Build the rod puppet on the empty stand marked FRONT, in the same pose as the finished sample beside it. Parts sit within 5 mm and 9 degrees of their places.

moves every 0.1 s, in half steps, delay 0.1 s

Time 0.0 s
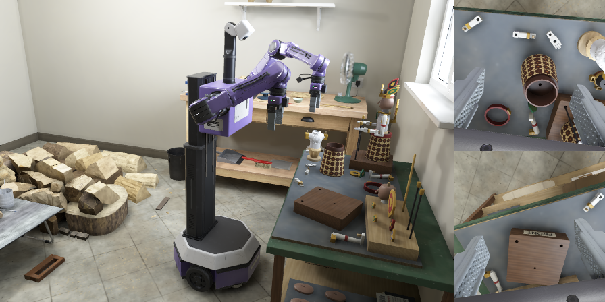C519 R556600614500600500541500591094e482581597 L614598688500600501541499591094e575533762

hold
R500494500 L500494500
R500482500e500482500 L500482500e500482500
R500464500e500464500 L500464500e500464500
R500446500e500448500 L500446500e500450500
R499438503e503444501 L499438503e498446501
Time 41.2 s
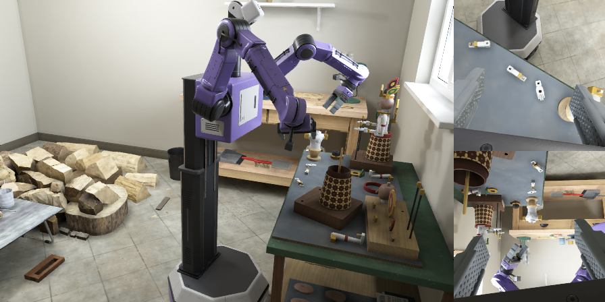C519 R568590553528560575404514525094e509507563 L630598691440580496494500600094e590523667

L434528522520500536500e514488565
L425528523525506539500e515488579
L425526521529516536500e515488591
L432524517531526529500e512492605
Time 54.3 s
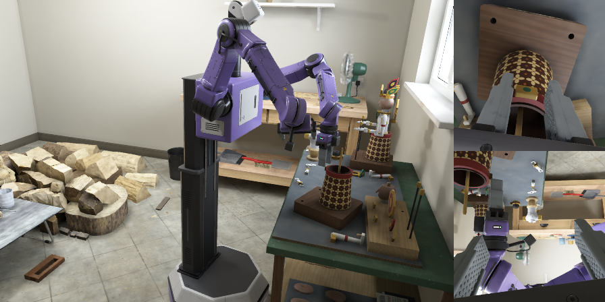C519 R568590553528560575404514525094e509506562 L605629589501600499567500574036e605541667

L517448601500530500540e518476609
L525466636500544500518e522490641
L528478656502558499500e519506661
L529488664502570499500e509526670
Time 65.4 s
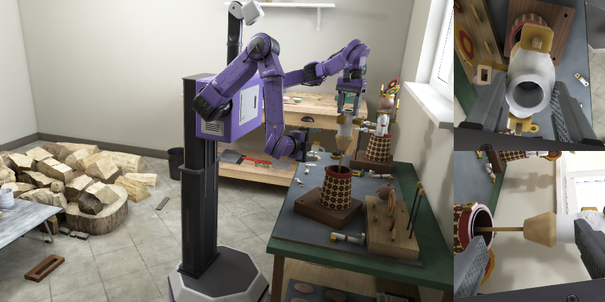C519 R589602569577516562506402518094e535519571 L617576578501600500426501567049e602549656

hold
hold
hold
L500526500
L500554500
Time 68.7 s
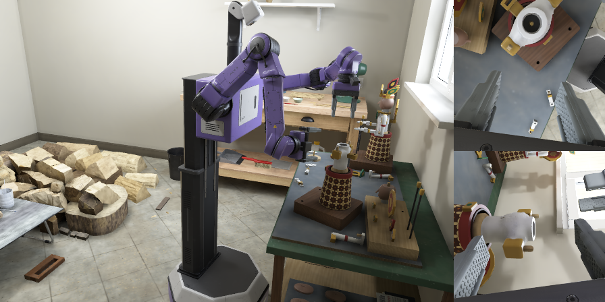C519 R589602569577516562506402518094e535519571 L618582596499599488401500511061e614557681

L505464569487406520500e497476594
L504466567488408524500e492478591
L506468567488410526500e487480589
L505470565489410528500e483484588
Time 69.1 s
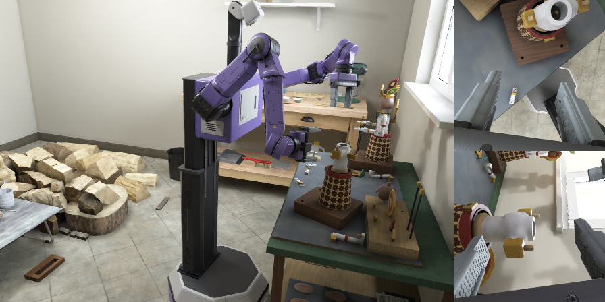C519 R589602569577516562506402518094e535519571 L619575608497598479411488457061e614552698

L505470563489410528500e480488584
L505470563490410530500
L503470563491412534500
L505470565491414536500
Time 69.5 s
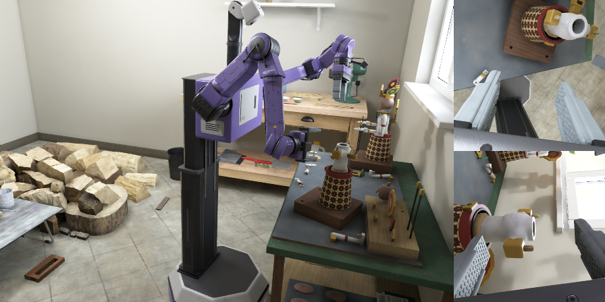C519 R589602569577516562506402518094e535519571 L620570619495595469449471419061e611550713

L504470565490414538500
L504470567490414540500
L504470567491416542500e465512570
L505468571491418544500e466516563
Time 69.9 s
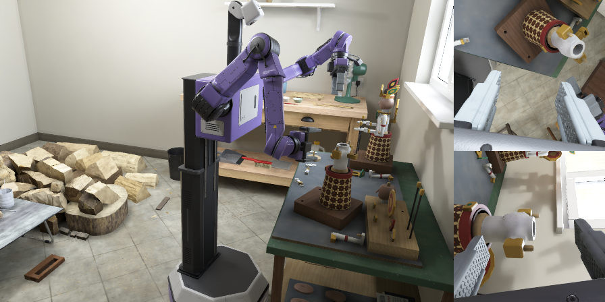C519 R589602569577516562506402518094e535519571 L621566629494592461497461408061e605549727

L506466573492418546500
L507466579492418548500
L507464585493420550500
L506458598493424550500
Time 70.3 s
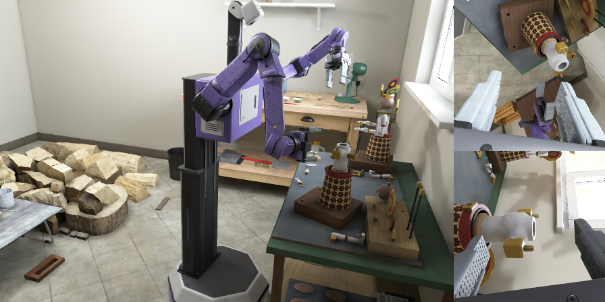C519 R589602569577516562506402518094e535519571 L622559644492587451558464426061e598552738

L508456604495430549500
L508460597497444540500
L505468579497462528500
L503480549500480515500
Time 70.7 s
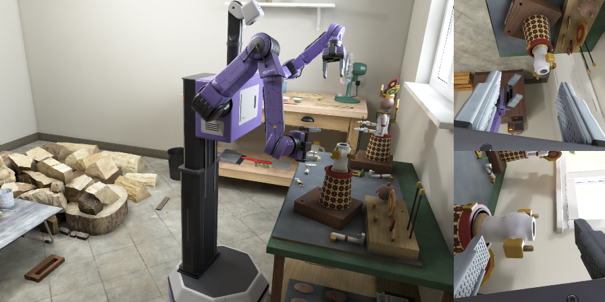C519 R589602569577516562506402518094e535519571 L623553659491583444588481457061e591557748

L502490522
hold
hold
hold
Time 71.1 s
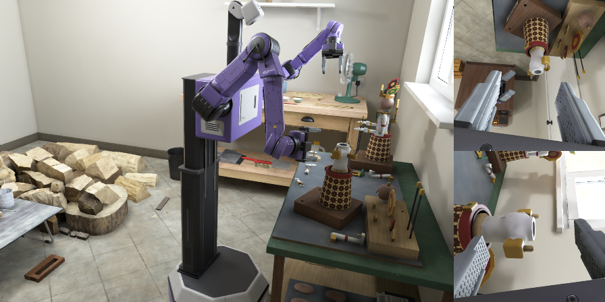C519 R589602569577516562506402518094e535519571 L624549667490581442594489469061e589558750

R500500500 L500502500
R500508500e499510498 L500510500e502512499
R500524500e499524498 L500526500e502528499
R500544500e501542496 L500544500e500544500
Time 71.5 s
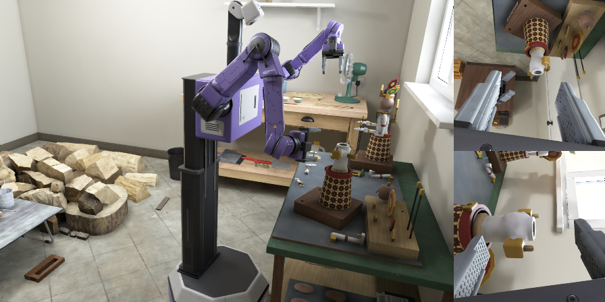C519 R589602569577516562506402518094e535519571 L624550667490581443594489468061e589559750

R500558500e504554493 L500558500e497554503
R500560500e504556493 L500558500e497554503
R500556500e503554495 L500554500e499552502
R500550500e502552499 L500550500e500550500
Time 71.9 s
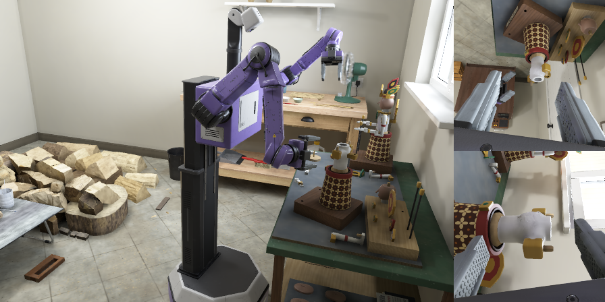C519 R589611569577516562506402518094e535527570 L624559667490581443594489468061e589567750

R500548500e500550500 L498548499e500550500
R500546500e499548502 L499546498e500548500
R500538500e494542508 L500538500e503544497
Re492528510 L500522500e503528495
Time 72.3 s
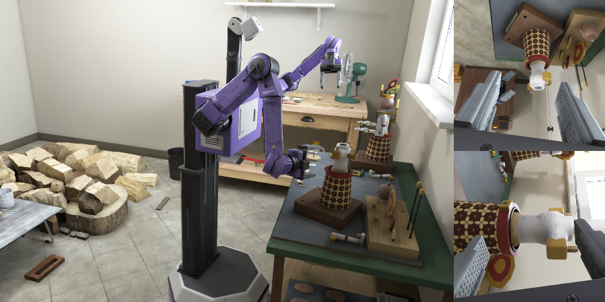C519 R589620569577516562506402518094e536536570 L624567667490581443594489468061e589576750

hold
hold
hold
hold
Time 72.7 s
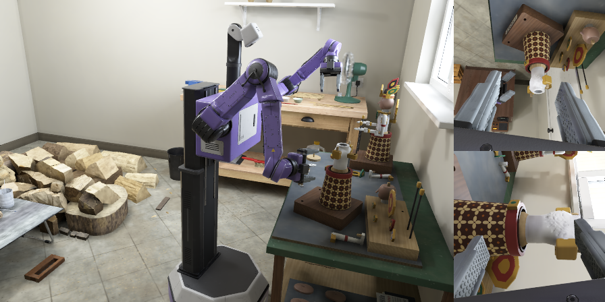C519 R589623569577516562506402518094e535539571 L624570667490581443594489468061e589579749

hold
R514470490500512485460
R532436479500526471460
R553394460502544454460
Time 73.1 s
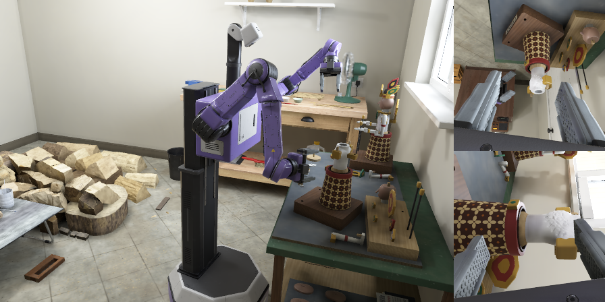C519 R590622569578514561504402517080e534539571 L624570667490581443594489468061e589579749

R565368443503556443484e465470516
R565354420506568438500e466472520
R560354401508576440500e470476519
R551364382512584447500
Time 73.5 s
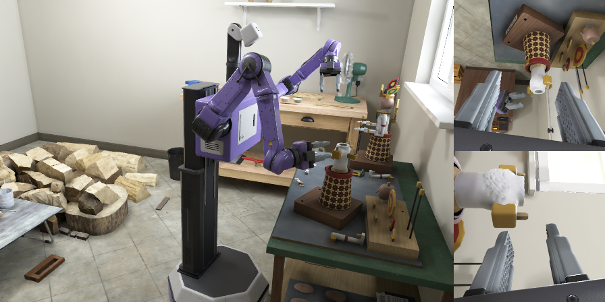C519 R600601560593487535480404519037e528534574 L624570667490581443594489468061e589579749

R539376369518588452500
R525400358525590462500
R513424353531590471500
R504456349540590481500
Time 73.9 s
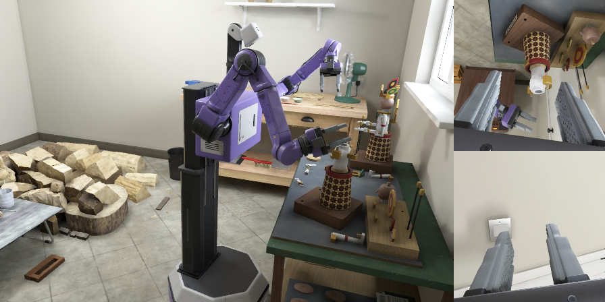C519 R608579538590458485463411526037e523531574 L624570667490581443594489468061e589579749

R495486354549588489500
R489520362558584499500
R484550376566578505500
R483580395572570511500
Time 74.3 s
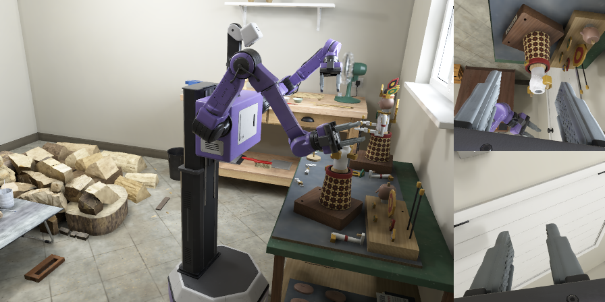C519 R608574516568459439466409523037e520531564 L624570667490581443594489468061e589579749

R485604415579564516500
R487626439584556518500
R490638463588548519500
R493648489590540519500
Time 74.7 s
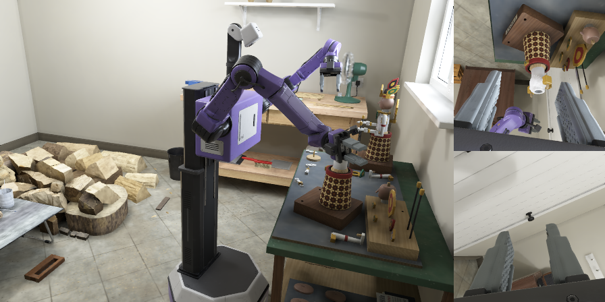C519 R605590497532503405477403489037e521538552 L624570667490581443594489468061e589579750

R497652513592534516500
R504654536595530515500
R511650555597526513500
R520644573598522508500
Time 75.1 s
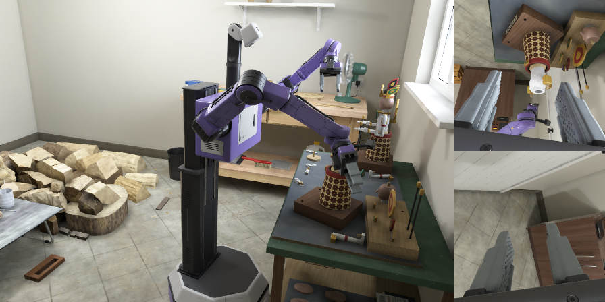C519 R605616498507555417479420444037e525549541 L624570667490581443594489468061e589579750

R526638588599518504500
R534630601599516500500
R540624607596514496500
R540616601585514493500
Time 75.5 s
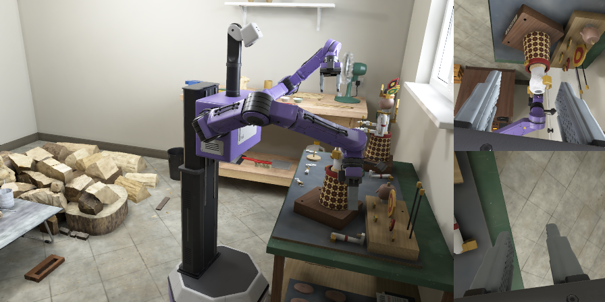C519 R609641512497592462472463411037e531565533 L624570667490581443594489468061e589579750

R535608588568512492500
R522592558544508494500
R510572530
R503542512
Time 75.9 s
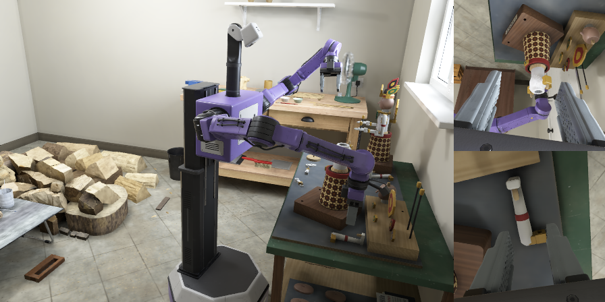C519 R615660527499600505465504406037e535581531 L624570667490581443594489468061e589579749

R499520504
hold
hold
hold
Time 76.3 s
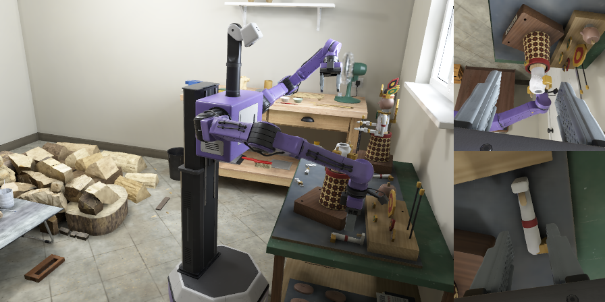C519 R615665528499600508465507407037e536585531 L624570667490581443594489468061e589579749

hold
R501526502
R501552504
R499568504
R499564504
